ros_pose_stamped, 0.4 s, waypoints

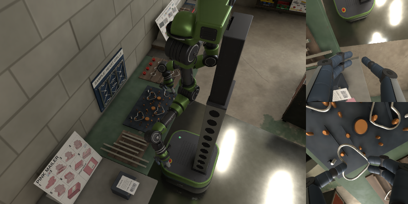R 283 -133 855, 6 -3 -100, 90 -44 7, 43, tips 0 -30 129, 12 30 131, -12 30 131. L 71 471 920, 0 0 -100, -94 34 0, 22, tips 0 20 146, 12 -19 147, -12 -19 147. Base. Camera -174 1029 2211, 29 -58 -76, -91 -42 -4
right_pose: {position: {x: 0.2834, y: -0.1331, z: 0.8551}, orientation: {x: 0.848, y: 0.530, z: 0.017, w: 0.031}}
right_gripper: {position: 0.0431}
right_thumb: {thumb_x: 0.0000, thumb_y: -0.0300, thumb_z: 0.1286}
right_index: {index_x: 0.0115, index_y: 0.0301, index_z: 0.1306}
right_middle: {middle_x: -0.0115, middle_y: 0.0303, middle_z: 0.1306}
left_pose: {position: {x: 0.0711, y: 0.4713, z: 0.9195}, orientation: {x: -0.573, y: 0.819, z: 0.000, w: 0.002}}
left_gripper: {position: 0.0215}
left_thumb: {thumb_x: 0.0000, thumb_y: 0.0196, thumb_z: 0.1455}
left_index: {index_x: 0.0115, index_y: -0.0190, index_z: 0.1468}
left_middle: {middle_x: -0.0115, middle_y: -0.0190, middle_z: 0.1468}
base: {forward: 0.0000, left: 0.0000, turn_left: 0.000}

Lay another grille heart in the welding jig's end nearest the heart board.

right_pose: {position: {x: 0.2794, y: -0.0741, z: 0.8450}, orientation: {x: 0.715, y: 0.698, z: 0.025, w: 0.026}}
right_gripper: {position: 0.0284}
right_thumb: {thumb_x: 0.0000, thumb_y: -0.0209, thumb_z: 0.1247}
right_index: {index_x: 0.0115, index_y: 0.0224, index_z: 0.1279}
right_middle: {middle_x: -0.0115, middle_y: 0.0225, middle_z: 0.1279}
left_pose: {position: {x: 0.0712, y: 0.4714, z: 0.9194}, orientation: {x: -0.573, y: 0.819, z: 0.000, w: 0.002}}
left_gripper: {position: 0.0216}
left_thumb: {thumb_x: 0.0000, thumb_y: 0.0196, thumb_z: 0.1457}
left_index: {index_x: 0.0115, index_y: -0.0192, index_z: 0.1471}
left_middle: {middle_x: -0.0115, middle_y: -0.0192, middle_z: 0.1471}
base: {forward: 0.0000, left: 0.0001, turn_left: 0.000}
